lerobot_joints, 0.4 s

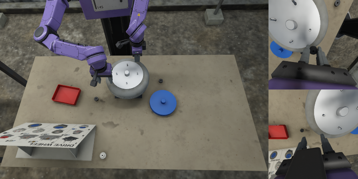R joints 78 21 111 82 -57 -131 -68, 549 -64 203, 0 0 -100, 13 99 0, 50. L joints 157 -3 21 118 4 -46 127, 421 114 193, 0 -1 -100, -100 4 0, 26. Torso joints 730. Base. Camera 968 67 957, -42 1 -91, 11 99 -3
{"right_j1.pos": 77.9, "right_j2.pos": 20.6, "right_j3.pos": 110.7, "right_j4.pos": 81.6, "right_j5.pos": -56.5, "right_j6.pos": -131.2, "right_j7.pos": -67.8, "right_grip.pos": 53, "left_j1.pos": 156.9, "left_j2.pos": -3.1, "left_j3.pos": 21.2, "left_j4.pos": 117.9, "left_j5.pos": 3.9, "left_j6.pos": -46.0, "left_j7.pos": 126.8, "left_grip.pos": 27, "t1.pos": 730.1, "forward.pos": 0.0, "left.pos": 0.0, "turn_left.pos": 0.0}

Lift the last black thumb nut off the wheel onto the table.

{"right_j1.pos": 80.0, "right_j2.pos": 9.1, "right_j3.pos": 106.8, "right_j4.pos": 80.2, "right_j5.pos": -56.4, "right_j6.pos": -129.1, "right_j7.pos": -58.2, "right_grip.pos": 53, "left_j1.pos": 153.9, "left_j2.pos": 5.5, "left_j3.pos": 13.9, "left_j4.pos": 126.5, "left_j5.pos": -11.9, "left_j6.pos": -35.7, "left_j7.pos": 106.3, "left_grip.pos": 0, "t1.pos": 729.9, "forward.pos": 0.0, "left.pos": 0.0, "turn_left.pos": 0.0}
